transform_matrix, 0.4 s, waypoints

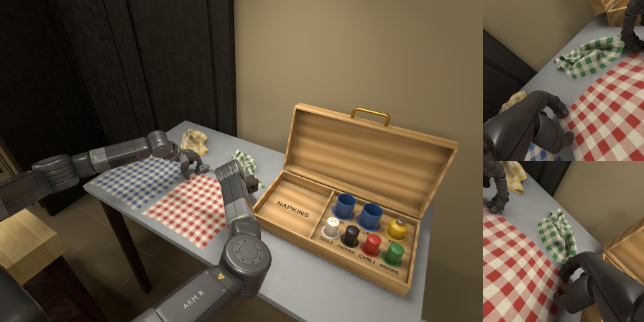R 678 -60 15, 0 0 -100, 99 14 0, 32, tips 15 23 125, 23 70 125, 6 70 125, -10 40 66, -21 39 59. L 681 173 15, 1 0 -100, -99 13 0, 32, tips 15 -24 124, 23 -70 125, 7 -71 125, -10 -40 67, -22 -40 59. Base. Camera 93 -440 724, 66 43 -62, 54 -84 -1
right matrix: -0.139 0.990 0.001 0.678 0.990 0.139 0.000 -0.060 -0.001 0.001 -1.000 0.015; gripper: 0.032; thumb: 0.015 0.023 0.125; index: 0.023 0.070 0.125; middle: 0.006 0.070 0.125; ring: -0.010 0.040 0.066; little: -0.021 0.039 0.059
left matrix: -0.134 -0.991 0.005 0.681 -0.991 0.134 0.003 0.173 -0.004 -0.005 -1.000 0.015; gripper: 0.032; thumb: 0.015 -0.024 0.124; index: 0.023 -0.070 0.125; middle: 0.007 -0.071 0.125; ring: -0.010 -0.040 0.067; little: -0.022 -0.040 0.059
base: 0.000 0.000 0.000

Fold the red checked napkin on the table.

right matrix: -0.139 0.990 0.000 0.678 0.990 0.139 -0.002 -0.060 -0.002 0.000 -1.000 0.011; gripper: 0.031; thumb: 0.016 0.025 0.124; index: 0.023 0.068 0.125; middle: 0.006 0.068 0.125; little: -0.021 0.040 0.059
left matrix: -0.134 -0.991 0.002 0.680 -0.991 0.134 0.004 0.174 -0.005 -0.001 -1.000 0.012; gripper: 0.031; thumb: 0.015 -0.026 0.125; index: 0.024 -0.066 0.126; middle: 0.007 -0.069 0.125; ring: -0.010 -0.040 0.066; little: -0.021 -0.040 0.059
